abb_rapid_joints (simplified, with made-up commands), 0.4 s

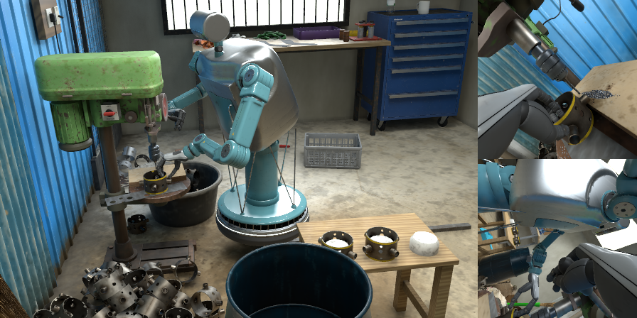R joints -29 40 25 118 -40 78 40, 313 -248 207, 48 72 -51, -30 67 68, 0, tips 15 53 120, 24 47 125, 5 38 120. L joints 58 19 -96 108 -27 -69 80, 473 -53 71, 35 -16 -92, -82 42 -39, 17, tips 15 -31 124, 21 -62 126, 4 -62 125. Torso joints 46. Base. Camera 1140 1700 897, -47 -79 -38, -85 52 -4
T_ROB_R: MoveAbsJ [-29.2,40.0,24.8,117.6,-40.3,78.2,39.8], v10, fine, tool0;
T_ROB_R: g_MoveTo 0.0;
T_ROB_R: Set_thumb [14.6,53.0,119.7];
T_ROB_R: Set_index [23.8,46.6,124.5];
T_ROB_R: Set_middle [5.0,38.2,119.9];
T_ROB_L: MoveAbsJ [58.4,19.1,-95.6,108.5,-27.0,-69.2,80.3], v10, fine, tool0;
T_ROB_L: g_MoveTo 16.6;
T_ROB_L: Set_thumb [15.3,-30.7,124.3];
T_ROB_L: Set_index [20.9,-62.3,125.5];
T_ROB_L: Set_middle [4.0,-62.2,125.0];
Set_torso [45.8];
Set_base [0.0,0.0,0.0];

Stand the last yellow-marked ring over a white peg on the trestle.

T_ROB_R: MoveAbsJ [-29.6,40.4,25.5,117.2,-39.5,79.3,40.0], v10, fine, tool0;
T_ROB_R: Set_thumb [16.5,57.5,118.2];
T_ROB_R: Set_index [19.0,34.1,119.2];
T_ROB_R: Set_middle [5.0,41.3,122.0];
T_ROB_L: MoveAbsJ [81.5,31.0,-107.3,100.5,-12.1,-14.7,71.3], v300, fine, tool0;
T_ROB_L: g_MoveTo 16.4;
T_ROB_L: Set_thumb [15.1,-30.6,124.3];
T_ROB_L: Set_index [20.9,-63.1,125.8];
T_ROB_L: Set_middle [4.0,-62.0,125.0];
Set_base [-0.1,0.0,0.0];
